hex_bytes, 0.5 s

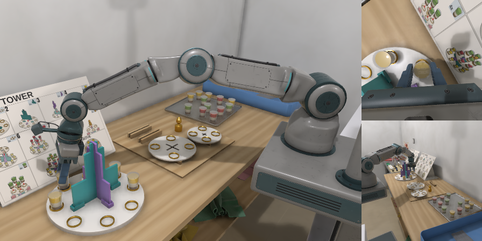R -325 568 773, -23 97 -10, -43 -1 90, 37. Camera 630, 3 43 90, 100 -6 0

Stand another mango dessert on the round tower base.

7EE7FD84A7F57FB7FEB69
